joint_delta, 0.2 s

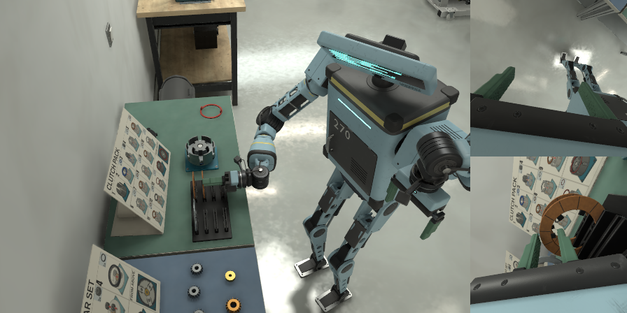R joints 43 25 -64 94 -49 -77 151, 576 -188 96, 94 -33 0, -17 -47 -87, 30. L joints 20 125 17 110 133 -101 26, 276 408 446, 0 0 -100, 0 -100 0, 110. Torso joints 512. Base. Camera 879 732 1217, -29 -63 -71, -90 43 -1

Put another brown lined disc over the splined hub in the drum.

R502500502499503502499483 B500500500
